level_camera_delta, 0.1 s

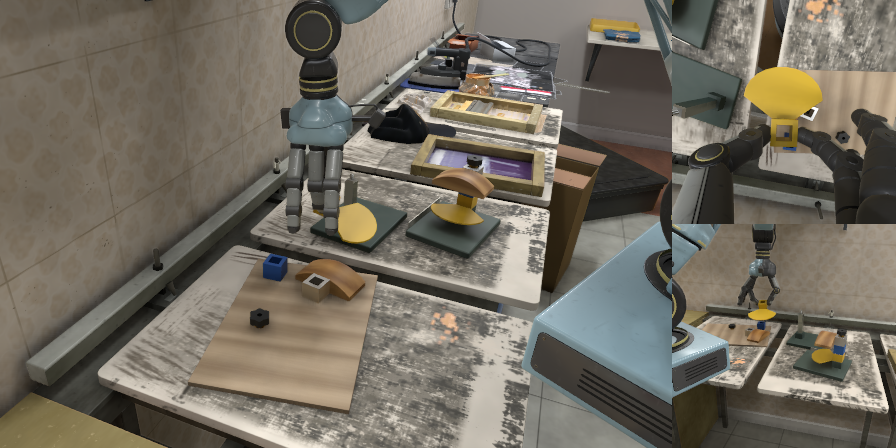R 2 422 841, 10 100 -1, -21 1 -98, 28, tips 0 -27 175, 30 94 176, 0 24 177, -30 97 175. Camera 600, 2 49 87, 100 -4 0

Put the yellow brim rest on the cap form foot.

R508489527506474495485t500526489i500500500m500462482r500498500
